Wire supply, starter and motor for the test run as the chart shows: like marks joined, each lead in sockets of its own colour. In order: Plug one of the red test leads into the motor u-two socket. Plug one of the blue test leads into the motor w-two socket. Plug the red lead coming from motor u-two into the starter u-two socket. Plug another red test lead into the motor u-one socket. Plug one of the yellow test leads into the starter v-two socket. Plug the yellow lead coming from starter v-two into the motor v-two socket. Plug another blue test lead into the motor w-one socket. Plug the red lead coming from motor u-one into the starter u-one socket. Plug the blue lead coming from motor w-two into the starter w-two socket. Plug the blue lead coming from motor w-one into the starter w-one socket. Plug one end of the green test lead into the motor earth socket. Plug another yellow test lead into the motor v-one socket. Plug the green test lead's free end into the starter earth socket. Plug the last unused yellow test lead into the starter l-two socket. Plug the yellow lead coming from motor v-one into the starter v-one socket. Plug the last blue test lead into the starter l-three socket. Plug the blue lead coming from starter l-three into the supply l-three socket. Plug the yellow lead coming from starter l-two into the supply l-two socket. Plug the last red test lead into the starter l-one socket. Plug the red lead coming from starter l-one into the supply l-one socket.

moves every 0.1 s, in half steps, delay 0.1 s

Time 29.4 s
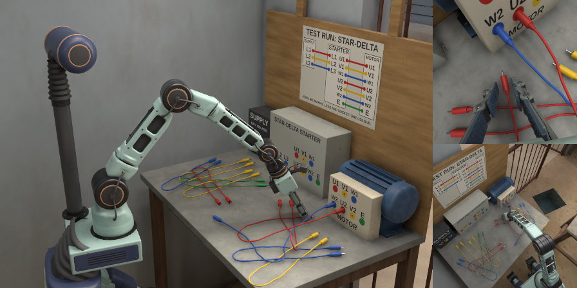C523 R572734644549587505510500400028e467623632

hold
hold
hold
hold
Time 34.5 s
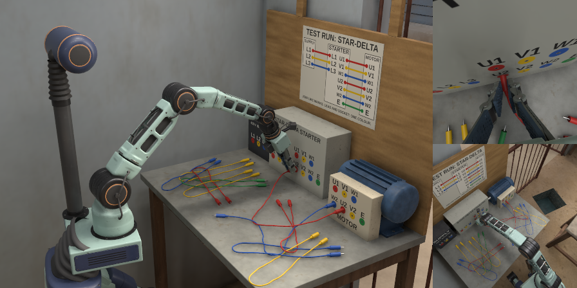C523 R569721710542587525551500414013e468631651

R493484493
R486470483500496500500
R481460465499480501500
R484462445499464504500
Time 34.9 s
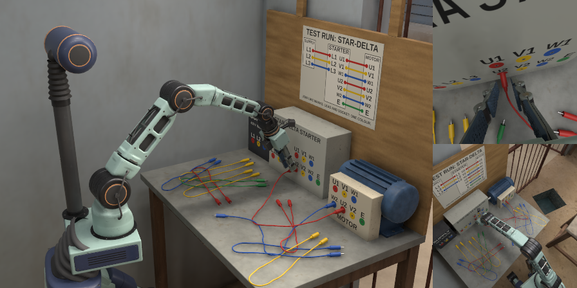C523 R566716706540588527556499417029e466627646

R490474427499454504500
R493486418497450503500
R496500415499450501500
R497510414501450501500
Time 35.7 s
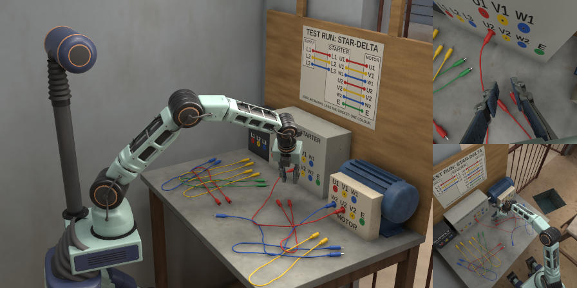C523 R563718672510588546598500478029e477631613

R500536466504462499500
R500530483504474499500
R500516494503486500500
hold
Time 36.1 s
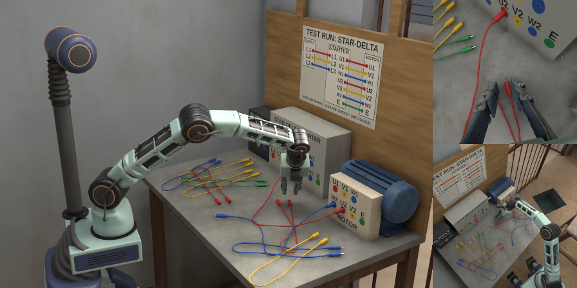C523 R563724667500586550600500499029e483638608

hold
hold
R501522496497500500500
R504542493
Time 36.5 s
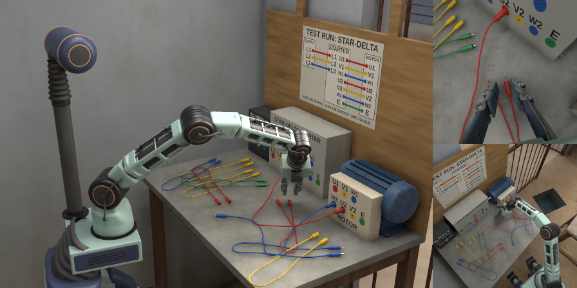C523 R563726666500587549600500500029e483639608

R503544494497500500500
R500534497
R500524500
R500520500500500500471
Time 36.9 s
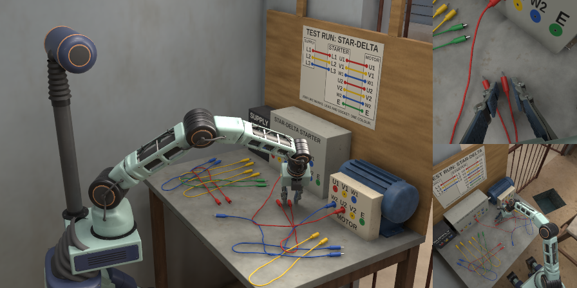C523 R564734666500587548600500500029e486641608

R500510500
hold
hold
hold
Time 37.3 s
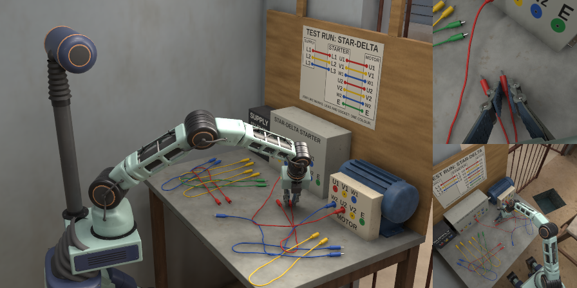C523 R564735666500587549600500500013e486642607

hold
R500498500
R501484499
R503466494500504500500
R510448481497518500500
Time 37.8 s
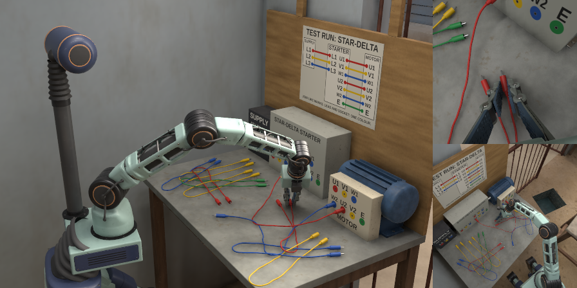C523 R564733666500587549600500499013e486641608

R516442466496536501500
R525442452496546501500
R530446440496550501500
R532450436496550501500
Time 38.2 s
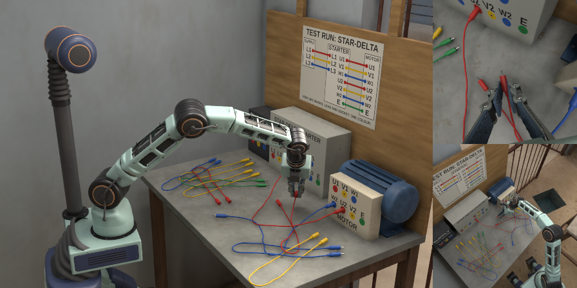C523 R568720657513589544596500472013e479633608

R533452434497550500500
R534456436500552500500
R534460436501554499500
R533466446503554497500
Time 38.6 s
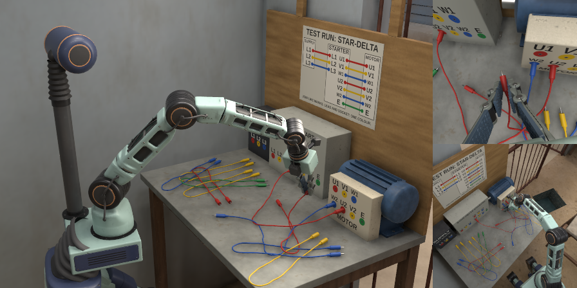C523 R576709641530589534574500433013e471625609

R531476460503552494500
R525488477503540494500
R517498491501526496500
R510502498501514499500
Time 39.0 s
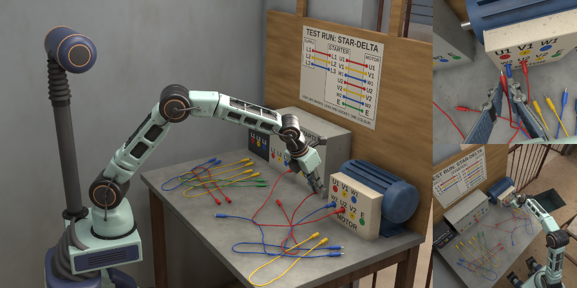C523 R582706635543587526551500414013e467622612

hold
hold
R517502503499502501500
R535502507
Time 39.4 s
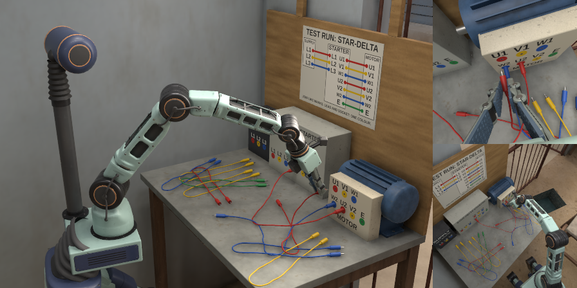C523 R583706636543587524549500413013e469623613

R533504509499502501500
R520502508
R513498507
R514500508
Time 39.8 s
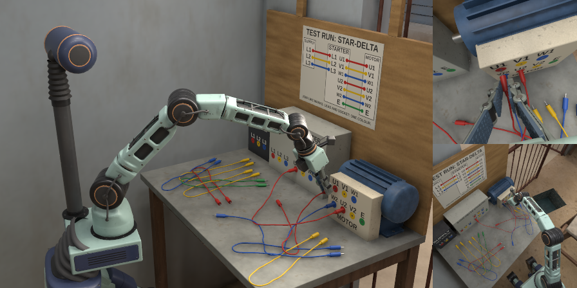C523 R588706637543587523548500412013e473627614

R517500511500500497500
R520500514501500496500
R520498514
R523496517504500496500
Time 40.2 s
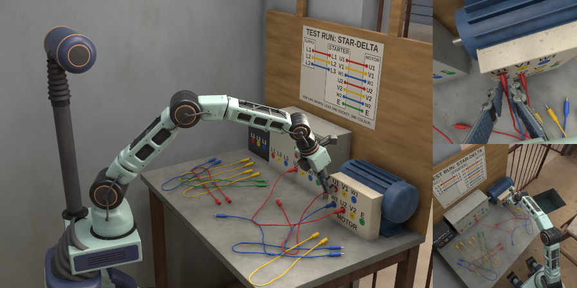C523 R590706638543587523548500412013e475628615

hold
hold
R506500506501500496500
R499502499500500497500
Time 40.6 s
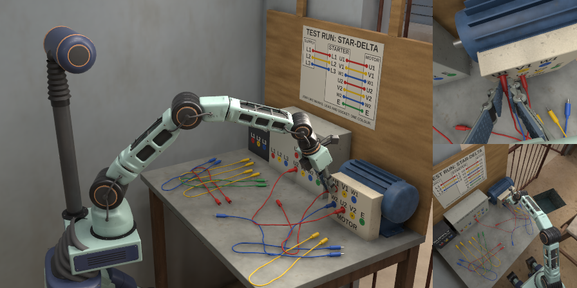C523 R591706639543587524548500412013e476629615

R496502499500500500500
hold
hold
R499502499500500500516
R499498499
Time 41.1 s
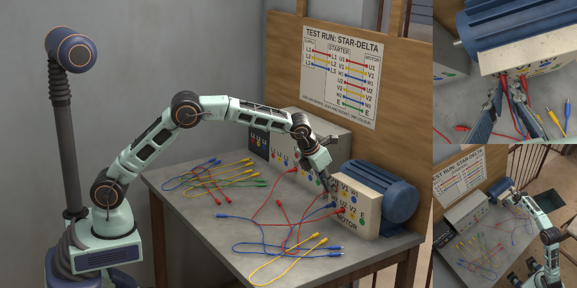C523 R591706639544587524548500412013e475629615

R491484494
R483466486
R470460465500492500500
R461466445500486500500
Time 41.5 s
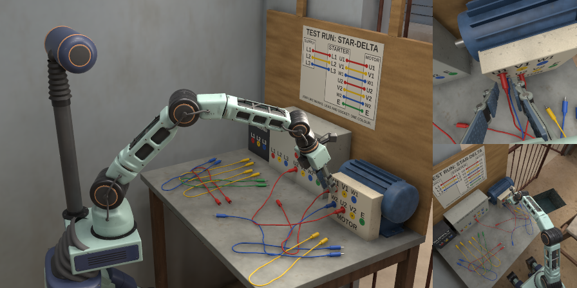C523 R589703637544587523548500412029e473626615

R458496428501482501500
R459526424501480501500
R466558428500482500500
R472572442500484500500
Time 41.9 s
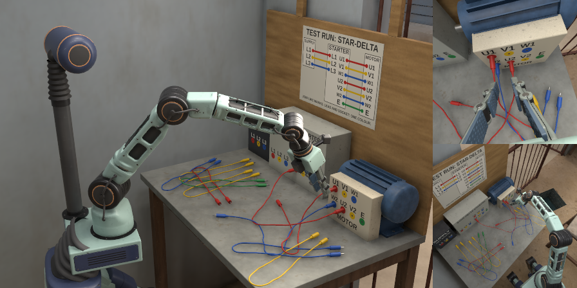C523 R579703621540587530560500420029e466623603

R480580458500486500500
R487578468500488500500
R490564482500492500500
R494546492500496500500
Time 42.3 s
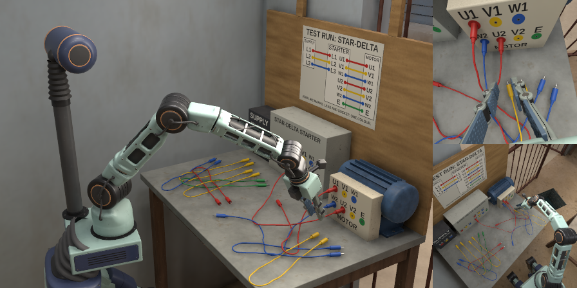C523 R576718613537587533567500426029e468626596

R499524499500498500500
hold
hold
hold
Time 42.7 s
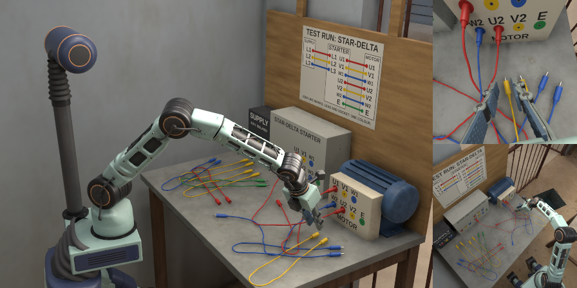C523 R575725612537586534569500427029e470628594

hold
hold
hold
R501498499
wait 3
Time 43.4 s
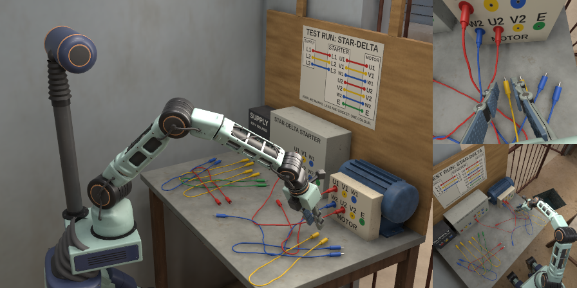C523 R575724612537587534569500427029e470628594

R496520499494502506492
R493536496490502510500
R496540499493502507500
R499534499
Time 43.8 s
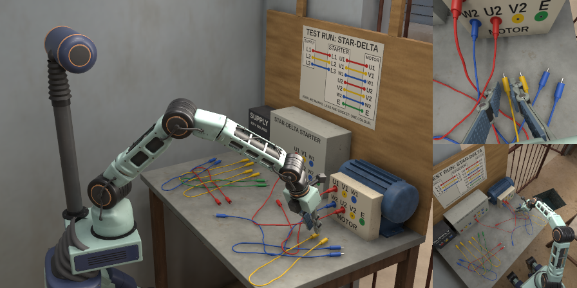C523 R574729612533589530568500427021e472629596

R500528500
R500520500
R500512500
hold
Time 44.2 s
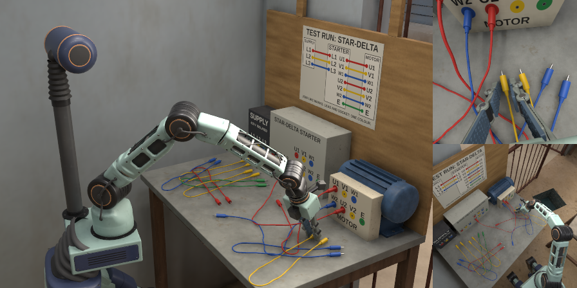C523 R574735612533590530567500426021e474631596

hold
R500502500500500500480
hold
hold
hold
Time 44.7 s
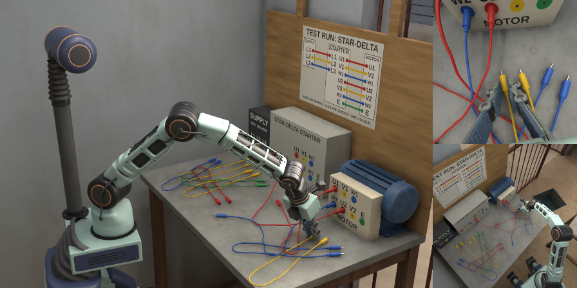C523 R574735612533590530567500426013e474631596

hold
hold
hold
hold
R497480500
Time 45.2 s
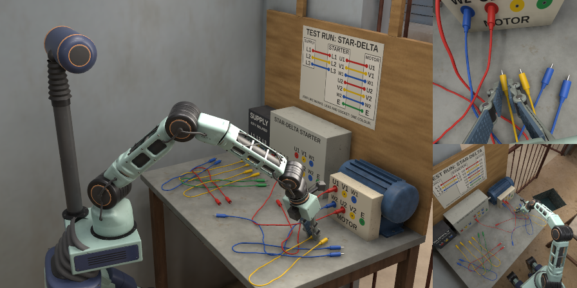C523 R574735612533590530567500426013e474631596

R494460500
R483438503
R473428510
R459432533500504500500
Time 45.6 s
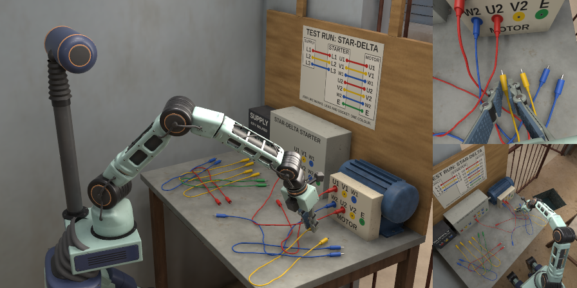C523 R572725612533590530567500426013e470627597

R454448559501506501500
R459468580501506501500
R466484590501508499500
R474496595501508499500
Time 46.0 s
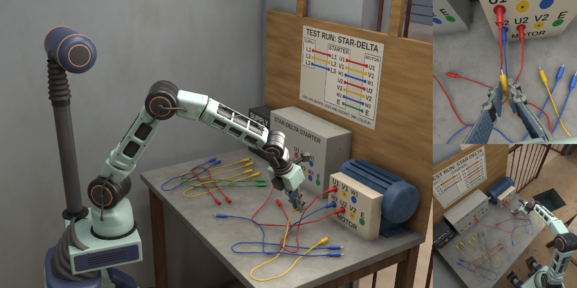C523 R563715626535589529564500423013e459618604

R482498596
R487502599501504501500
R490506599503506500500
R496506599501506499500
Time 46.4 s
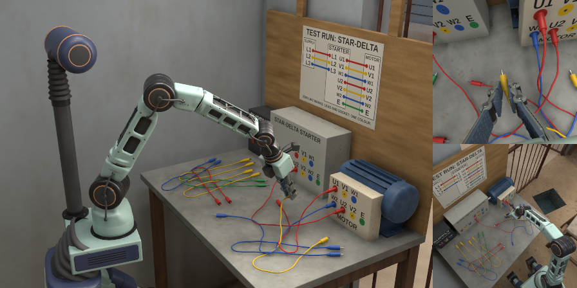C523 R559715647537589528560500420013e456615613

R499508602501506499500
R501510599501506499500
R504510599503506497500
R506510600501506496500
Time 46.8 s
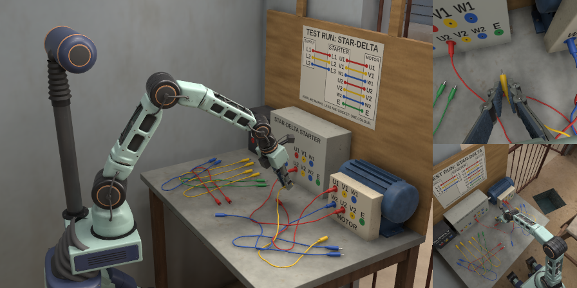C523 R559717672539588527556501417013e459617626

R510510599500506497500
R514510589501508499500
R518510579503508497500
R519510561503506497500
